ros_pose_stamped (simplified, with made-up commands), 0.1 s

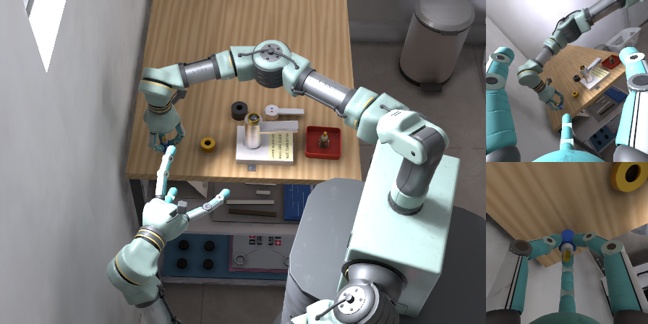R 644 -220 59, 0 -1 -100, -71 71 -1, 19, tips 0 -16 146, 15 9 146, -16 10 147. L 462 42 335, -11 -99 -7, -99 11 -2, 142, tips 0 82 147, 71 -41 147, -71 -41 147. Base. Camera 126 766 1535, 17 -55 -82, -95 -31 1
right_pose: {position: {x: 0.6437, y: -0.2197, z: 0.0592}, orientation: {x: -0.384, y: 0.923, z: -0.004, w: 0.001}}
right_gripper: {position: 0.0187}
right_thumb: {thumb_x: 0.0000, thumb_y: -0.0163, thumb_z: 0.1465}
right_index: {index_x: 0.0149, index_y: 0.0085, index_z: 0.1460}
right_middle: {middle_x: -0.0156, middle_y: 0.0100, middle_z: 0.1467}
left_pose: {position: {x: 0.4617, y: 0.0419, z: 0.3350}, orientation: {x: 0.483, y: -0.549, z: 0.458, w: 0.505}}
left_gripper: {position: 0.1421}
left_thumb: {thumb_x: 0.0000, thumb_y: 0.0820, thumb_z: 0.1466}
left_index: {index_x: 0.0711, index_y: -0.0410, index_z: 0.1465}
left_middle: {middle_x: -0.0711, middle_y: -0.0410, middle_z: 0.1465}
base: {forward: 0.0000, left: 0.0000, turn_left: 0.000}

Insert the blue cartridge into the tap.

right_pose: {position: {x: 0.6291, y: -0.2259, z: 0.1088}, orientation: {x: -0.467, y: 0.884, z: -0.004, w: 0.001}}
right_gripper: {position: 0.0037}
right_thumb: {thumb_x: 0.0000, thumb_y: -0.0042, thumb_z: 0.1405}
right_index: {index_x: 0.0024, index_y: 0.0007, index_z: 0.1387}
right_middle: {middle_x: -0.0009, middle_y: -0.0002, middle_z: 0.1385}
left_pose: {position: {x: 0.4615, y: 0.0421, z: 0.3350}, orientation: {x: 0.482, y: -0.550, z: 0.458, w: 0.505}}
base: {forward: 0.0001, left: 0.0000, turn_left: 0.000}
